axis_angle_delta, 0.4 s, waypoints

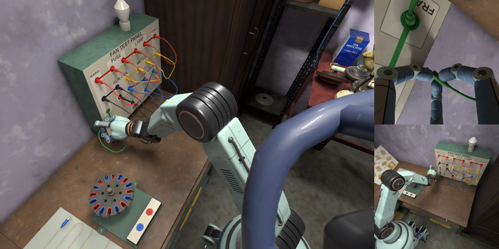R 671 -85 175, 94 17 -31, -16 99 5, 10, tips 0 -15 131, 11 6 132, -10 6 132. Base. Camera 140 236 852, 26 -58 -77, -88 -46 5

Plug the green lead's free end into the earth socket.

position: 0.1 -1.8 0.0; rotation: -0.34 0.04 -0.94 5.7; gripper: 0.0; thumb: 0.0 0.6 -0.4; index: -1.3 -0.5 -0.9; middle: 1.3 -0.5 -1.0
base: 0.0 0.0 0.0
